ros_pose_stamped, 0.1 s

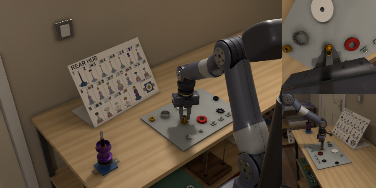R 514 -103 39, 0 0 -100, -47 -88 0, 21. Base. Camera -348 741 938, 69 -49 -54, -60 -80 -4
pose: {position: {x: 0.5142, y: -0.1029, z: 0.0394}, orientation: {x: -0.971, y: 0.240, z: -0.001, w: 0.001}}
gripper: {position: 0.0207}
base: {forward: 0.0000, left: 0.0000, turn_left: 0.000}

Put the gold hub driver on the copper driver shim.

pose: {position: {x: 0.5143, y: -0.1032, z: 0.0447}, orientation: {x: -0.971, y: 0.239, z: -0.002, w: 0.001}}
gripper: {position: 0.0002}
base: {forward: 0.0000, left: -0.0001, turn_left: 0.000}
